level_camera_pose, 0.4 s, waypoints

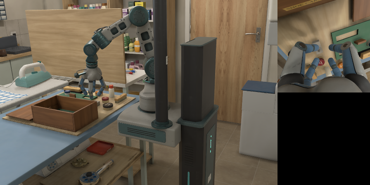R -276 499 1555, -10 98 19, 2 -19 98, 49, tips 0 -34 158, 35 0 157, 0 34 158, -34 0 157. Base. Camera 584, -1 31 95, 100 4 0
R431625639490598519502481598049t500500500i500500500m500500500r500500500 B500500500

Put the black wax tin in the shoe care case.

R446627624506600506458497591049
